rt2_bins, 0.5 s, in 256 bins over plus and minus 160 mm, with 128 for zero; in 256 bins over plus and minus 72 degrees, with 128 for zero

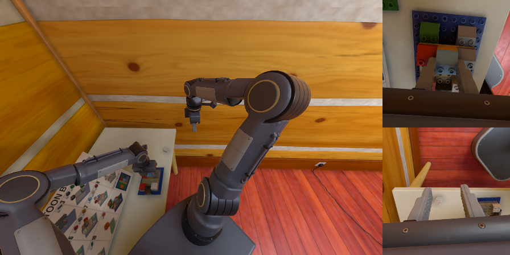R 362 -379 1034, 0 0 -100, -78 63 0, 43. L 413 -84 811, 0 0 -100, -66 -75 0, 30. Base. Camera 30 -55 1525, 50 -46 -73, -68 -74 0

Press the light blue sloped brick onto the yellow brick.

0 128 128 128 128 128 128 155 128 128 127 128 128 128 255 128 128 128
